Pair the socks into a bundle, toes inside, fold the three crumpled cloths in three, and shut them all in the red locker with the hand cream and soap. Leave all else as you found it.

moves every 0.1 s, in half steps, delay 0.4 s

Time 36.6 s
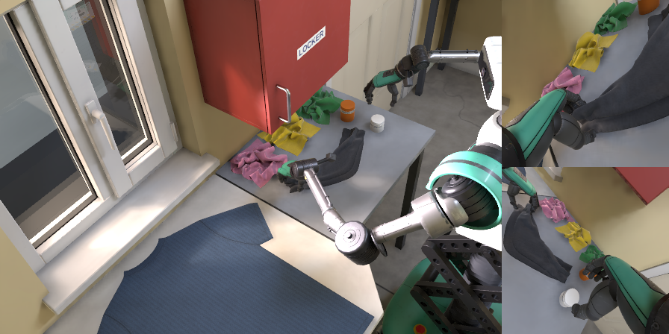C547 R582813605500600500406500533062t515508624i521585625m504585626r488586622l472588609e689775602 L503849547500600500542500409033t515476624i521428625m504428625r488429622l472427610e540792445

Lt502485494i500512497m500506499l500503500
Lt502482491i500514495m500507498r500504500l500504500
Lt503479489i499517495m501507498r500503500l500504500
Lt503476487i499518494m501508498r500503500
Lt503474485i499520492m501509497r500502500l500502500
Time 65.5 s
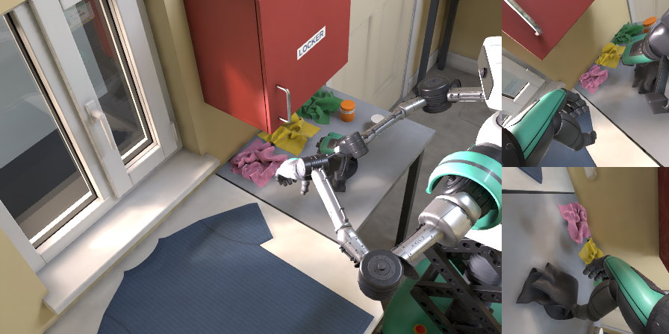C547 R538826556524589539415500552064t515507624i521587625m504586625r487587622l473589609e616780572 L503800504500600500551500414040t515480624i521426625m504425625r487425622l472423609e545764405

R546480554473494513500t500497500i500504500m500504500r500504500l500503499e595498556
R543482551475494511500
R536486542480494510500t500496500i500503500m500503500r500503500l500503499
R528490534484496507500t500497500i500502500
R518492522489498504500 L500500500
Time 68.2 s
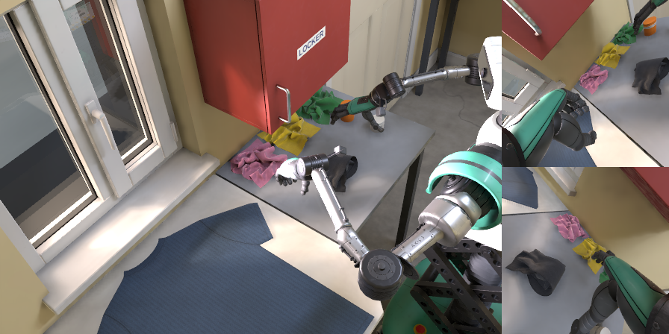C547 R557817578500600500405500533096t515465607i521629608m504629609r488630606l470622587e659781601 L503800504500600500551500414040t515480624i521426625m504425625r487425622l472423609e545764405

R489504485498468500500t500499500i500500501m500499501
R489506485498468500500t500499499i500501500m500499500r500499501l500499501
R487506485500466500500t500504502i500498501m500498501
R487506483500466500500t500501501i500498501m500499500r500499501e486494499
R489506485500466500500t500504503i500497502m500499501
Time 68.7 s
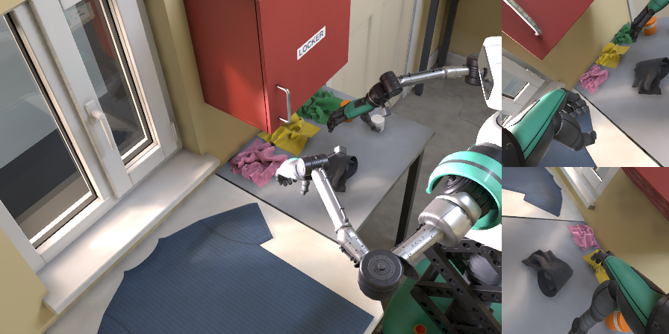C547 R555818574500600501400500508096t515468610i521626610m504628610r488628607l470623586e659781601 L503800504500600500551500414040t515480624i521426625m504425625r487425622l472423609e545764405

R489506485500464502500t500498499i500501499m500501500r500499501l500499501
R489506485500464502500t500503502i500498501m500499501r500499501
R489508485500466500500t500499500i500500501m500499502r500498501l501500500
R489508485500466500500t500502501i500499501m500499500l501500501
R489508485498468500500t500507504i500496502m500497501r500499501
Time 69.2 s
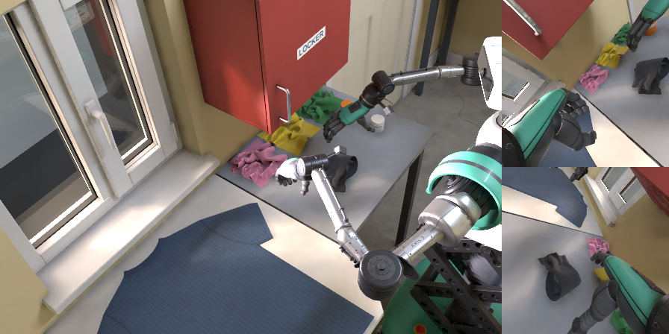C547 R551820570500600500403501476096t515469611i521625611m504627611r488627608l470622587e655780600 L503800504500600500551500414040t515480624i521426625m504425625r487425622l472423609e545764405

R490508488498470500500t500500501i500499500m500499500
R492508488500470500500t500504503i500497502m500498502
R490508488500470500500t500508504i500495503m500497502
R490512488500468500500t500497498i500502499m500501500r500499501l500500499
R490514488500466500500t500501500i500501500m499500500
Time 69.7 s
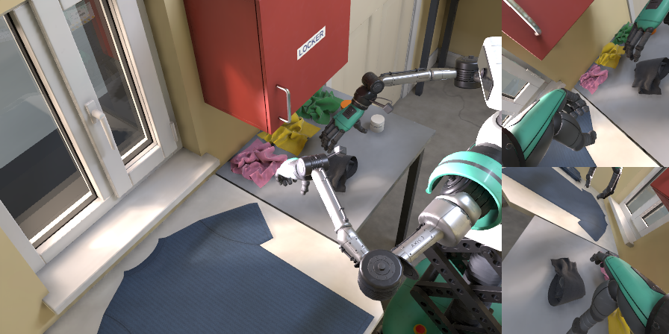C547 R548822566500600500416500446096t515471613i521623612m504625612r488625609l471621588e649781598 L503800504500600500551500414040t515480624i521426625m504425625r487425622l472423609e545764405

R490516488500466500500t500492496i500504498m500501500
R490516488500466500500t500496498
R490518488500466500500t500497498r500499500l499502498
R492520488500468500500t500504502i500497502m500499501
R494522489502472500500t500501500i500499500m500499500
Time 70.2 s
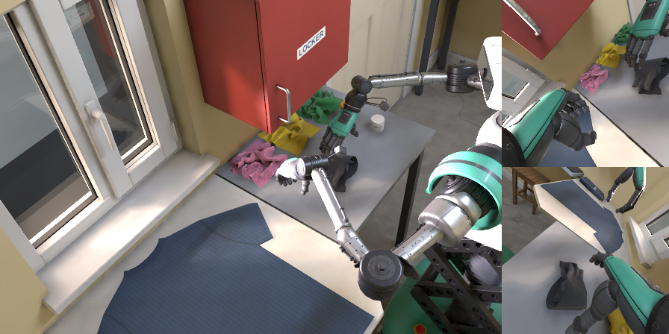C547 R545825563500600500436500424096t515474615i521622613m504624613r488625610l472618591e641782594 L503800504500600500551500414040t515480624i521426625m504425625r487425622l472423609e545764405

R494522491502476500500t500505503i500497501m500498500l500501499
R495522493500480500500t500510505i500496502m500497501l500501499
R497524495500486500500t500515507i500493503m500496501
R498526498t500514506i500494503m500497502e491500492
R500530500500498500500t500490495i500505498m500502500
